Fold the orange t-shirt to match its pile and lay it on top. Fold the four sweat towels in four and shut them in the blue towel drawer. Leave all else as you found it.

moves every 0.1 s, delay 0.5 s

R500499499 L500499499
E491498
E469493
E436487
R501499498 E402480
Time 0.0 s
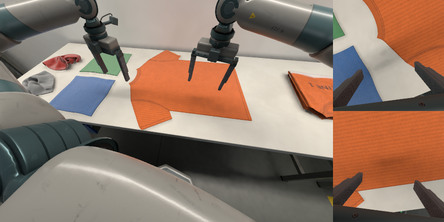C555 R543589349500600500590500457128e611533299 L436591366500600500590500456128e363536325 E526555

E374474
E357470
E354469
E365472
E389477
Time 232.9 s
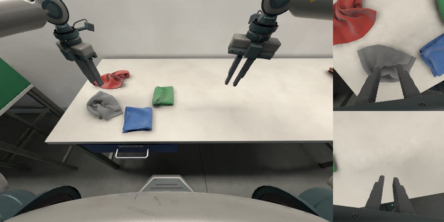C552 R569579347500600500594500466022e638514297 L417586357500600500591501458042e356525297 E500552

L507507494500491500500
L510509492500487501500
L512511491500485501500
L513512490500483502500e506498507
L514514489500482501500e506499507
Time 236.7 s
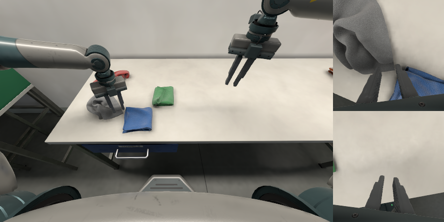C552 R569579347500600500594500466022e638514297 L436619341493600496584509553036e366532310 E500552

hold
hold
hold
hold
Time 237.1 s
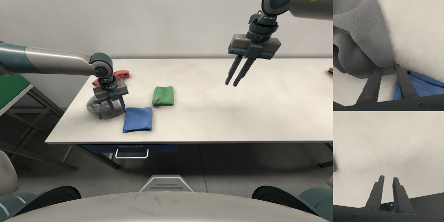C552 R569579347500600500594500466022e638514297 L436623341493600496584508553036e366534311 E500552

hold
L499503498500500500495
L498503498500500500490
L497503497
L496503497500500500497
L495503496
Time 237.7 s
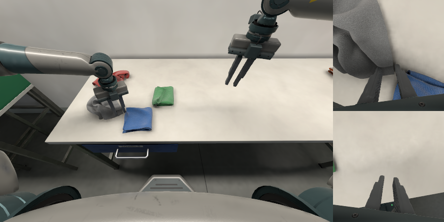C552 R569579347500600500594500466022e638514298 L436623341493600496584508553033e366534311 E500552

L496503496499500500495
L496503496
L496503497500500500497e500498499
L496503496500500500500e498500498
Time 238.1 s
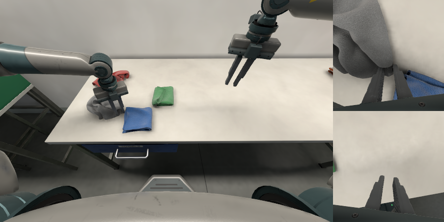C552 R569579347500600500594500466022e638514297 L436623341493600496584508553020e365534310 E500552

L496503496500500500494e498500498
L495503496500500500494
hold
hold
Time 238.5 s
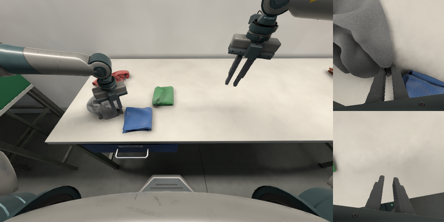C552 R569579347500600500594500466022e638514297 L435623340493600496584509553012e365534310 E500552

hold
L498503498499500500490
hold
hold
